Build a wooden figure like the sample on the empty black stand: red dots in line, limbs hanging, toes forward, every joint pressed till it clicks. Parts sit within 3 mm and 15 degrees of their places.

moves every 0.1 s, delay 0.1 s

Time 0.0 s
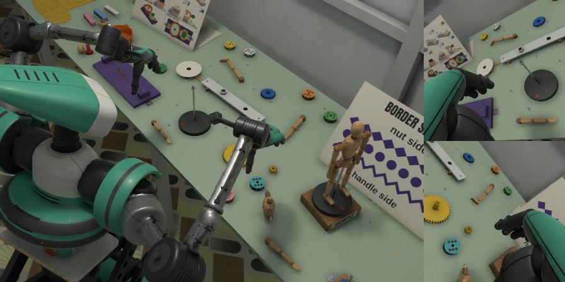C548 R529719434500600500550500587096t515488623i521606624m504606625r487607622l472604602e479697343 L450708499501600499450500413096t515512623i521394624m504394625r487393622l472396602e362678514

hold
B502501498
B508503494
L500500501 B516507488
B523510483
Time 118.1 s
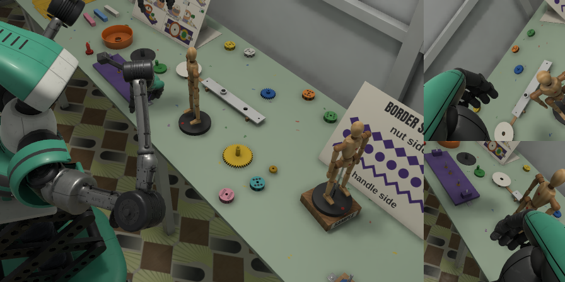C548 R445709477473596500531509595060t515509625i521584626m504584625r487585621l472587609e456714388 L458671541501600501403501475064t515493624i521414625m504414625r487413622l473411609e383683562

done
